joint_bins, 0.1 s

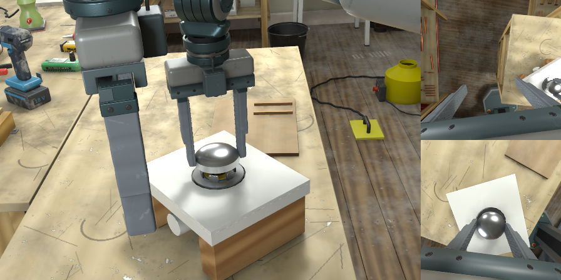R joints -54 144 40 108 -68 58 141, 583 -260 153, 0 0 -100, -100 -3 0, 73. L joints 112 11 -98 62 -70 96 -129, 710 52 331, 0 0 -100, 0 -100 0, 128. Torso joints 735. Base. Camera 695 496 613, -12 -86 -50, -98 18 -8

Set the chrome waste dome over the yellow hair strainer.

127 128 127 128 127 127 128 121 128 128 128 128 128 128 128 255 128 128 128 128
